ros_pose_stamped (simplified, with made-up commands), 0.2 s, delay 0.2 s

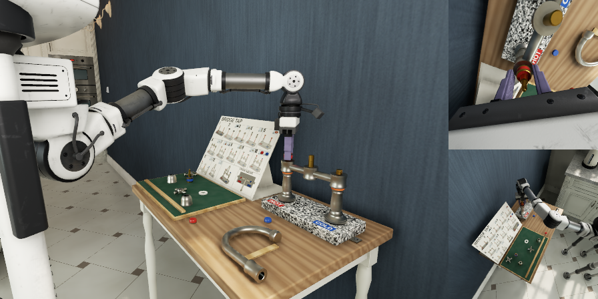R 784 -283 180, -1 0 -100, -97 -23 1, 35. Base. Camera -14 -577 372, 81 55 -20, 56 -83 -1
pose: {position: {x: 0.7844, y: -0.2834, z: 0.1805}, orientation: {x: 0.784, y: -0.621, z: -0.003, w: 0.003}}
gripper: {position: 0.0348}
base: {forward: 0.0000, left: 0.0000, turn_left: 0.000}

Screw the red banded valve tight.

pose: {position: {x: 0.7843, y: -0.2827, z: 0.1810}, orientation: {x: 0.791, y: -0.612, z: -0.003, w: 0.003}}
gripper: {position: 0.0000}
